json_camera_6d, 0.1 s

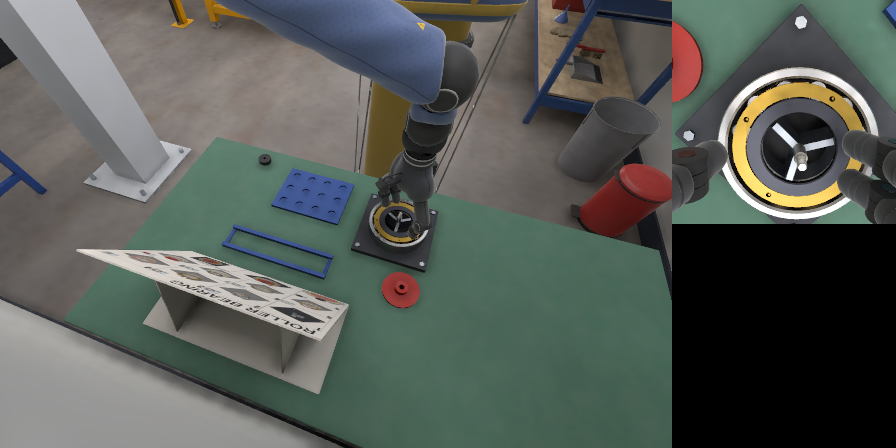R 156 -23 745, 1 56 83, -39 -76 51, 80, tips 0 -52 177, 15 51 178, -15 51 178. Base. Camera 707, 0 -56 -83
{"arm": {"position": [0.156, -0.023, 0.745], "rotation": [-0.920, 0.329, -0.214, -0.393, -0.764, 0.512], "gripper": 0.080, "thumb": [0.000, -0.052, 0.177], "index": [0.015, 0.051, 0.178], "middle": [-0.015, 0.051, 0.178]}, "base": [0.000, 0.000, 0.000]}

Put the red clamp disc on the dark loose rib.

{"arm": {"position": [0.154, 0.006, 0.711], "rotation": [-0.868, 0.413, -0.275, -0.496, -0.722, 0.482], "gripper": 0.081, "thumb": [0.000, -0.052, 0.177], "index": [0.015, 0.051, 0.178], "middle": [-0.015, 0.052, 0.178]}, "base": [0.000, 0.000, 0.000]}
